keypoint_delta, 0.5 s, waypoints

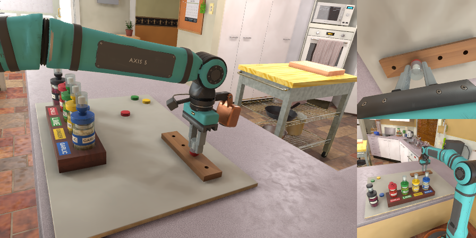R 85 370 668, 0 100 0, -48 0 88, 29. Camera 432, 4 40 92, 100 -9 0

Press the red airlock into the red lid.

R437428529496501508506501491
